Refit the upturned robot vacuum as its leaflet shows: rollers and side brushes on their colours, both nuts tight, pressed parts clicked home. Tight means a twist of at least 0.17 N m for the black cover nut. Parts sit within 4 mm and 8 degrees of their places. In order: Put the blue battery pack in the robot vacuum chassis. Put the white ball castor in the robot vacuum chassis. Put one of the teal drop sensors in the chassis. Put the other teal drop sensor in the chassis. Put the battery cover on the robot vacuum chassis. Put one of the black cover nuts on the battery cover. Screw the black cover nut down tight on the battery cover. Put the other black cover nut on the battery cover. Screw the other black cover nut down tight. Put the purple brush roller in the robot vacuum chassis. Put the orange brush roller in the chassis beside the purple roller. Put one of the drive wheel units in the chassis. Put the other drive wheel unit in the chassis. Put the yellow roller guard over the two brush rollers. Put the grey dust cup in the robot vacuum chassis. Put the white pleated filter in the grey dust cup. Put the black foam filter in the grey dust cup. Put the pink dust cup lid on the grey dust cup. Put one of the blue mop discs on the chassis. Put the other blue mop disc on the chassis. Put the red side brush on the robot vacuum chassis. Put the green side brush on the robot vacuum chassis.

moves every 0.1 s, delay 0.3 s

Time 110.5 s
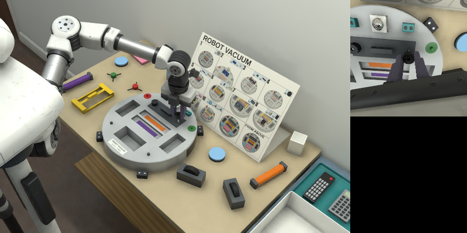C546 R505754500499600499589500454024e418680518

hold
R500501500
R500503500
R500504500
R500504500
R500504500
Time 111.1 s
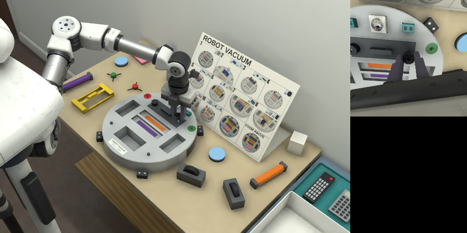C546 R505755500500600499589500454024e418680518

R500504500
R500504500
R500505500
R500505500
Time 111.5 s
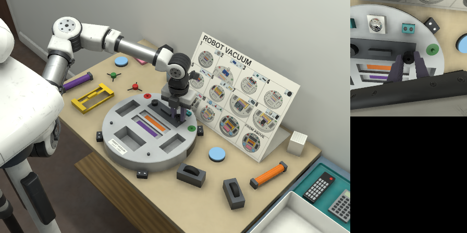C546 R505757500500600499589500454024e418681519

R500504500
R500503500
hold
hold
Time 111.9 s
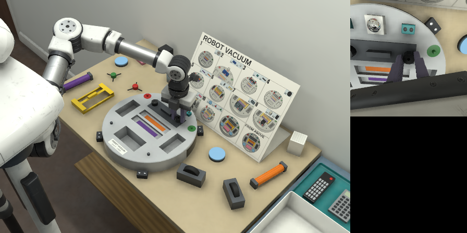C546 R505759500500600499589500454024e419682519

R500501500500523500500
R500501500500547500500
R500501500500556500500
R500501500500556499500
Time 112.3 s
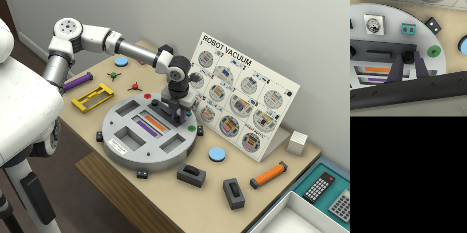C546 R505759500499600499587500451024e419682519

R500501500499557500500
R500501500500555500500
R500501500500541500500
R500501500499527500500
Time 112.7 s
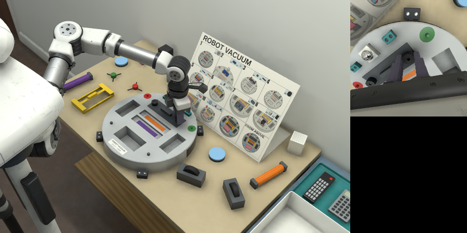C546 R505759500500600500524500403024e418686520

R500501500500520500500
R500501500500519500500
R500501500499519500500
R500501500500521500500
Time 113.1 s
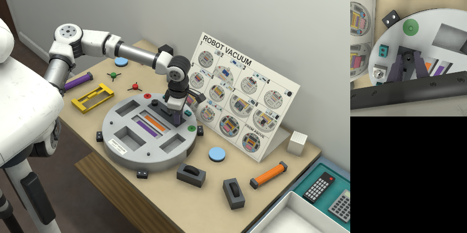C546 R505759500500600499469499405024e418688520

R500501500500534500500
R500501500500548500500
R500501500500555500500
R500501500500556500500
